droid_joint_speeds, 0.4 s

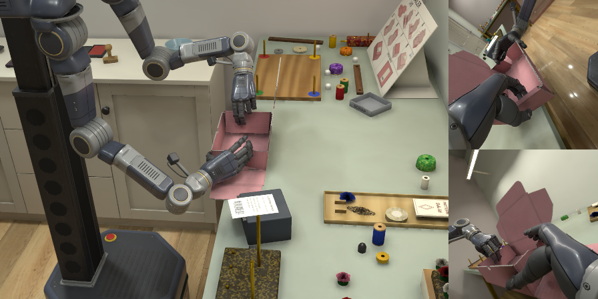R joints 8 8 14 54 104 -81 -57, 467 -98 65, 6 99 -13, 89 1 46, 96, tips 16 -14 122, 21 106 124, 4 108 125, -12 107 121, -28 104 102. L joints 14 25 -17 78 46 -92 -84, 484 105 50, 12 -3 -99, 0 100 -3, 26, tips 15 -28 124, 23 -70 125, 7 -68 126, -10 -40 66, -21 -39 60. Torso joints 650. Base. Camera 702 -1519 978, -14 83 -54, 99 14 -4

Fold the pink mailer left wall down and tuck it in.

[0.00, 0.01, 0.00, -0.02, 0.00, 0.00, 0.00, 0.00, -0.004, 0.001, 0.002, 0.000, 0.000, 0.000, 0.000, 0.000, 0.000, 0.000, 0.000, 0.000, 0.000, 0.000, 0.000, -0.10, -0.27, -0.21, 0.39, -0.64, 0.42, 0.07, 0.79, 0.000, -0.012, -0.001, 0.002, 0.003, 0.001, 0.000, 0.000, 0.000, 0.000, 0.000, 0.000, 0.000, 0.000, 0.000, 0.000, 0.000, 0.000, 0.000]
